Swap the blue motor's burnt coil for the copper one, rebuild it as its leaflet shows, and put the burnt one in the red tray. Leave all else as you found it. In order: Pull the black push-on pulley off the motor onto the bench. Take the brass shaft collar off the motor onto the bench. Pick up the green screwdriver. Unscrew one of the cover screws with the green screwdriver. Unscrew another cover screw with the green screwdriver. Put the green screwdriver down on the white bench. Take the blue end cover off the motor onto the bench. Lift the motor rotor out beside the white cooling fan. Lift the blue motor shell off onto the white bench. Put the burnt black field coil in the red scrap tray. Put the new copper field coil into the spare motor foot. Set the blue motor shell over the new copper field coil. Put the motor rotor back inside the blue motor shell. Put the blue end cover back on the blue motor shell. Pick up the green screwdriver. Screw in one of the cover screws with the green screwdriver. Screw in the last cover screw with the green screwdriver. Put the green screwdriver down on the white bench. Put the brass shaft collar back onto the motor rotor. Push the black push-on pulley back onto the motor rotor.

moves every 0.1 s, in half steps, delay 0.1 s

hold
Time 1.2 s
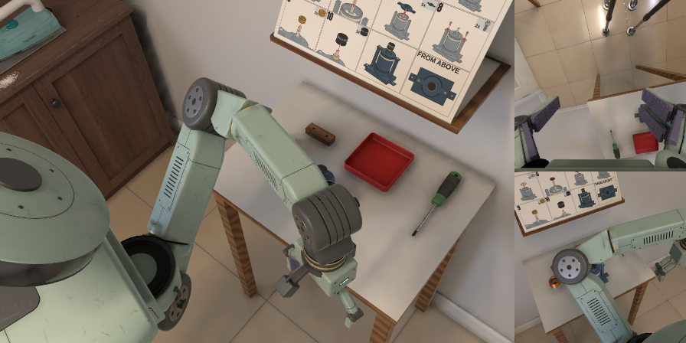C555 R507705328500600499442500581120e462670402

E499492
E496475
E493459
E493458
hold
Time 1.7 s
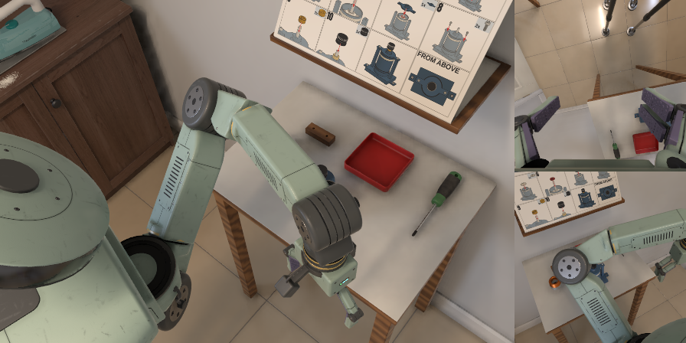C555 R507705328500600499442500581120e462670402

hold
hold
hold
hold
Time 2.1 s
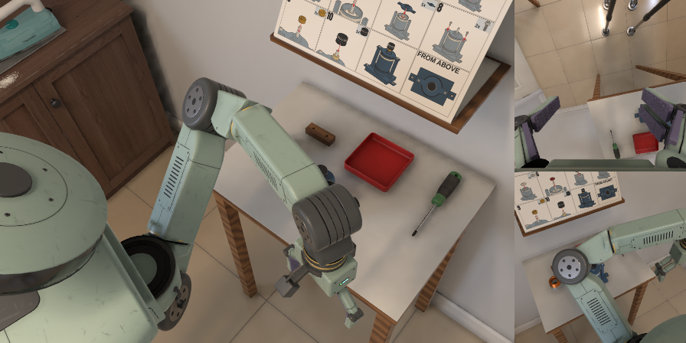C555 R507705328500600499442500581120e462670402

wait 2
R500496500
R500484500e500484500
R500470500e500468500
R500464500e500462500
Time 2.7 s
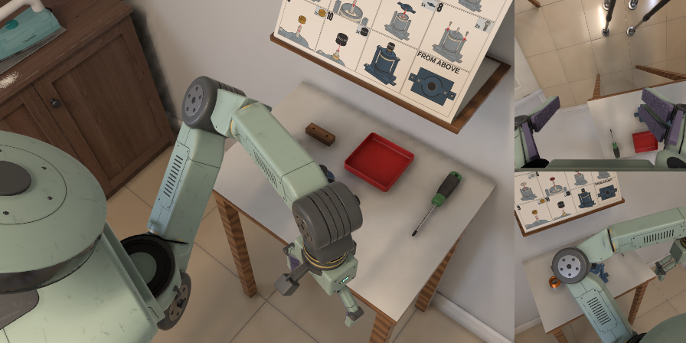C555 R507702328500600499442500581120e462667402

R500474500e500472500
R500488500
hold
hold
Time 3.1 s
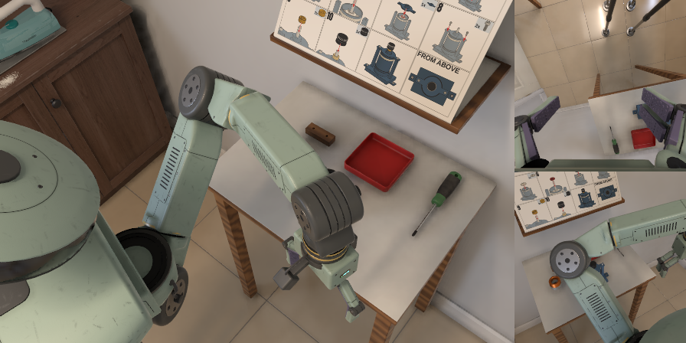C555 R507698328500600499442500581120e462663402

R500498500
hold
B500499501
B500494507
B501486518
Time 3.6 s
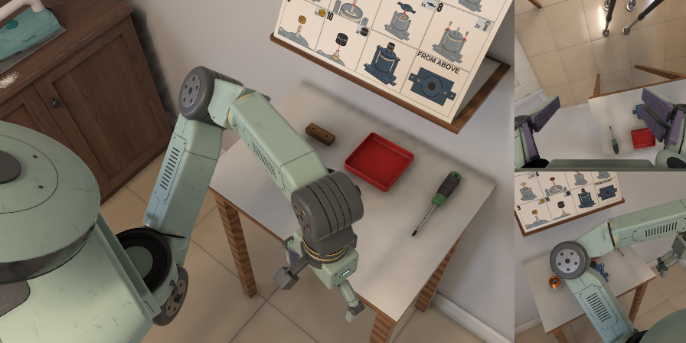C555 R507698328500600499442500581120e462663402

B503476530
B504469538
B504465543
B504464545
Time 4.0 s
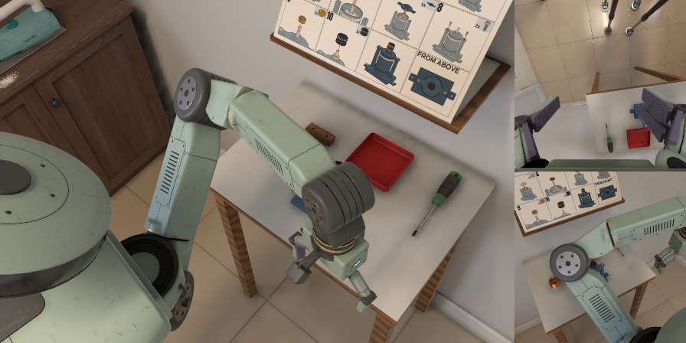C555 R512698332500600499433500574120e460663401

B503466542
B503471537
B502478528
B502487516
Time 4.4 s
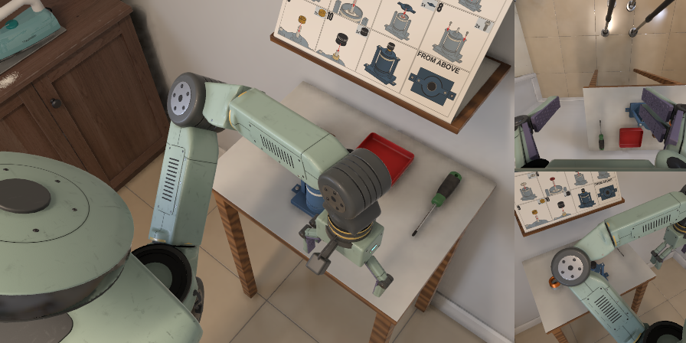C555 R516698336500600499426500567120e457663400

hold
hold
hold
hold
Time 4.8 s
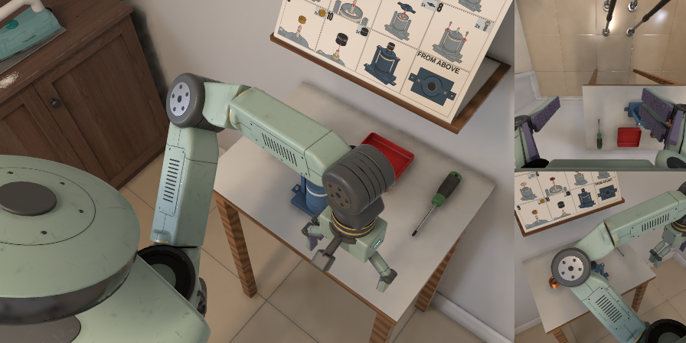C555 R517698337500600499425500566120e457663399

hold
R497508524500486500460e499526517
R496516552500468500460e483538529
R494526578500452500460
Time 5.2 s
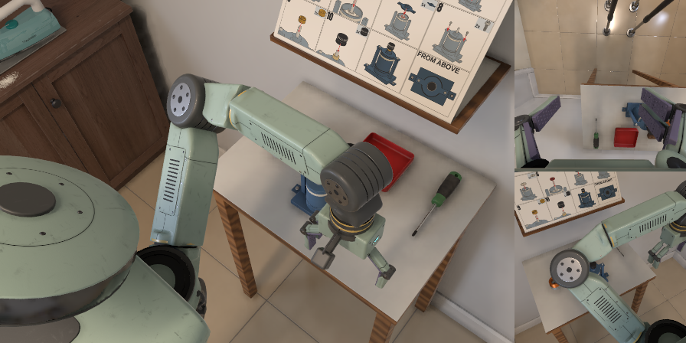C555 R517699340500600499421500561116e457665401

R494530592500442500460
R492532602500436500460
R490532603500436500460
R492532602503438500461
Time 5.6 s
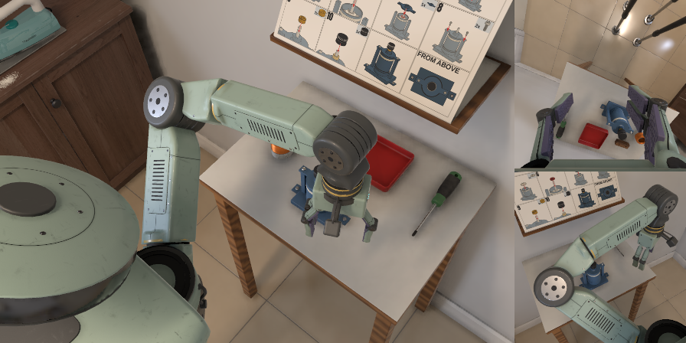C555 R515705360500600499403500523083e444671406

R492532602503436500500
R492532602503436500500
R490532603500436500500e445500496
R491532604501436499500e455504497
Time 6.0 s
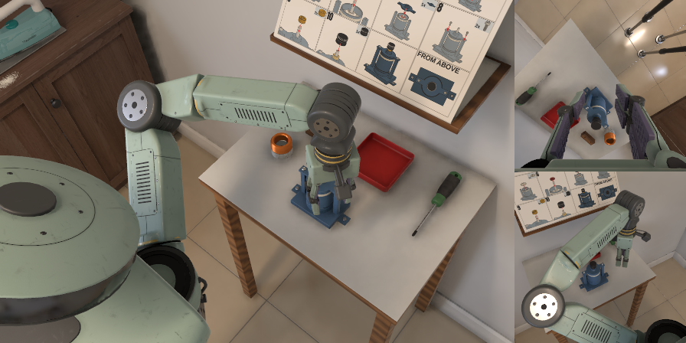C555 R513712381500600499403500477048e431673407

R493532603501436499500e471528510
R493534600503436500500e481534515
R492538590501440501500
R494544565503458500500
